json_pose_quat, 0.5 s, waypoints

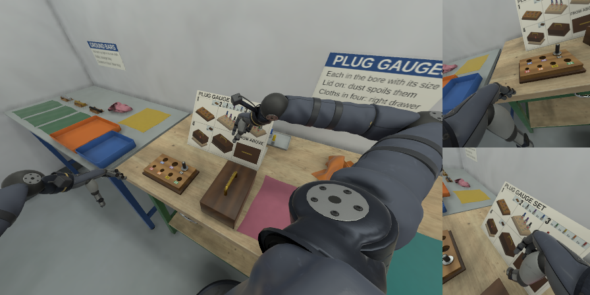R 436 -410 1094, 24 30 -92, 76 -64 -1, 18, tips 15 23 125, 15 70 126, 7 43 74, -10 41 66, -22 39 60. L 638 48 944, -24 -23 -94, -62 78 -3, 96, tips 15 12 123, 21 -106 124, 4 -106 125, -13 -107 122, -28 -104 102. Base. Head -41 41. Camera 114 -56 1452, 56 -50 -66, -66 -75 0
{"right": {"position": [0.436, -0.410, 1.094], "rotation": [0.085, -0.889, -0.413, -0.177], "gripper": 0.018, "thumb": [0.015, 0.023, 0.125], "index": [0.015, 0.070, 0.126], "middle": [0.007, 0.043, 0.074], "ring": [-0.010, 0.041, 0.066], "little": [-0.022, 0.039, 0.060]}, "left": {"position": [0.638, 0.048, 0.944], "rotation": [0.153, 0.324, -0.931, 0.069], "gripper": 0.096, "thumb": [0.015, 0.012, 0.123], "index": [0.021, -0.106, 0.124], "middle": [0.004, -0.106, 0.125], "ring": [-0.013, -0.107, 0.122], "little": [-0.028, -0.104, 0.102]}, "base": [0.000, 0.000, 0.000], "head": [-0.722, 0.723]}

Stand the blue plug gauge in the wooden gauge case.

{"right": {"position": [0.309, -0.518, 1.097], "rotation": [0.090, -0.884, -0.418, -0.186], "little": [-0.022, 0.040, 0.060]}, "left": {"position": [0.637, 0.048, 0.944]}}
